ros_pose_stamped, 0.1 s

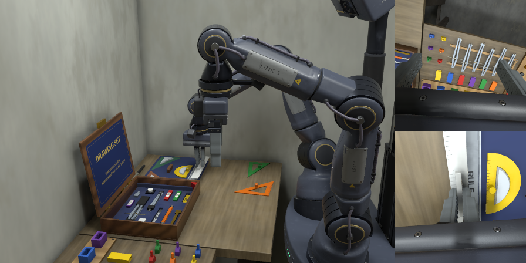R 460 -303 46, -1 0 -100, 99 -15 -1, 7. L 375 321 345, 0 0 -100, 0 100 0, 110. Base. Camera 341 1212 695, 8 -94 -33, -100 -8 -3
right_pose: {position: {x: 0.4602, y: -0.3028, z: 0.0458}, orientation: {x: -0.758, y: -0.652, z: 0.002, w: 0.003}}
right_gripper: {position: 0.0068}
left_pose: {position: {x: 0.3752, y: 0.3212, z: 0.3446}, orientation: {x: 0.000, y: -1.000, z: 0.000, w: 0.001}}
left_gripper: {position: 0.1100}
base: {forward: 0.0000, left: 0.0000, turn_left: 0.000}

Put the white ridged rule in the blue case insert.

right_pose: {position: {x: 0.4762, y: -0.3010, z: 0.0387}, orientation: {x: -0.758, y: -0.653, z: 0.001, w: 0.002}}
right_gripper: {position: 0.0000}
left_pose: {position: {x: 0.3751, y: 0.3212, z: 0.3446}, orientation: {x: 0.000, y: -1.000, z: 0.000, w: 0.001}}
base: {forward: -0.0001, left: 0.0001, turn_left: 0.000}
